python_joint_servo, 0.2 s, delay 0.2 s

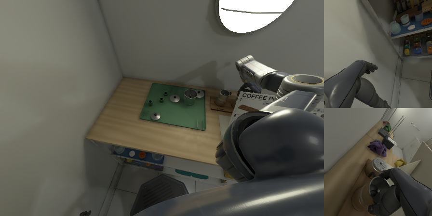R joints 73 86 -109 42 65 -84 110, 343 -727 917, 1 0 -100, -69 -73 0, 62, tips 14 7 124, 24 85 125, 6 84 125, -10 43 56, -22 42 51. L joints -35 -54 21 76 12 9 20, 140 363 601, 0 0 -100, -100 -10 0, 96, tips 15 12 123, 21 -106 124, 4 -106 125, -13 -107 122, -28 -104 102. Torso joints 605. Base. Camera 99 -31 1458, 55 -25 -80, -41 -91 0
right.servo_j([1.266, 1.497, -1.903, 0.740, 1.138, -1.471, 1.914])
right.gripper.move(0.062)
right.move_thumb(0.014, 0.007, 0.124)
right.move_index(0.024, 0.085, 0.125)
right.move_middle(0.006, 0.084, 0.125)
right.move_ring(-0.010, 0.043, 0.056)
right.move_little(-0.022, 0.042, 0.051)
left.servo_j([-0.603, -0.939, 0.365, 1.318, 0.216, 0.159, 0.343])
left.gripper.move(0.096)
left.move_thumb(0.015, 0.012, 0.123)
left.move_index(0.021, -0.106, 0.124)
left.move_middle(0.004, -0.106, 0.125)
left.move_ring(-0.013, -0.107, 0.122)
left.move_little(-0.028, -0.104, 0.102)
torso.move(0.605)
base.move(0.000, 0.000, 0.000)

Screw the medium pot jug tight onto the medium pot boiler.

right.servo_j([1.199, 1.483, -1.865, 0.609, 1.158, -1.557, 1.965])
right.gripper.move(0.047)
right.move_thumb(0.018, 0.053, 0.113)
right.move_index(0.021, 0.059, 0.121)
right.move_middle(0.006, 0.061, 0.119)
right.move_ring(-0.010, 0.044, 0.055)
right.move_little(-0.021, 0.042, 0.051)
left.servo_j([-0.605, -0.940, 0.365, 1.318, 0.217, 0.161, 0.345])
